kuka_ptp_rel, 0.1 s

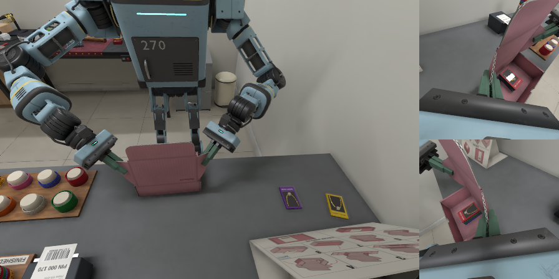R joints 79 45 -80 91 101 -29 -40, 569 -121 904, 36 73 -57, 90 -43 2, 2. L joints 50 38 -44 103 56 -44 -9, 556 121 904, 55 -62 -56, -76 -65 -1, 2. Torso joints 471. Base. Camera 941 86 1374, -71 9 -69, 10 99 3

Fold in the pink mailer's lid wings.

R: PTP_REL {A1 0.90, A2 0.54, A3 -1.99, A4 2.28, A5 -9.34, A6 2.28, A7 11.46}
R: GRIP(0.0)
L: PTP_REL {A1 -2.43, A2 -2.10, A3 1.56, A4 2.34, A5 -8.87, A6 -2.54, A7 7.48}
L: GRIP(0.4)
